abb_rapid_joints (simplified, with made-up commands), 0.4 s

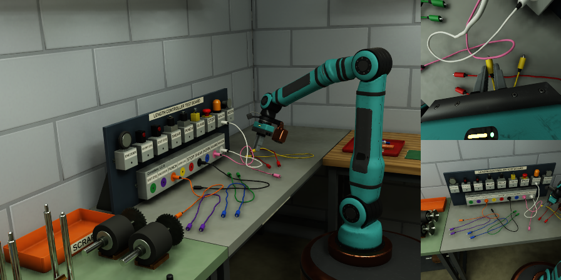R joints 8 -7 123 27 61 92, 572 16 69, 14 38 -91, 92 -39 -2, 14. Camera -695 1761 668, 64 -72 -25, -75 -65 -5
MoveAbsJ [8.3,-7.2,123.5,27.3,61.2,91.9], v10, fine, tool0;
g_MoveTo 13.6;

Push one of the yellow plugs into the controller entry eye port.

MoveAbsJ [1.6,-6.3,115.3,17.8,81.6,63.8], v200, fine, tool0;
g_MoveTo 0.0;
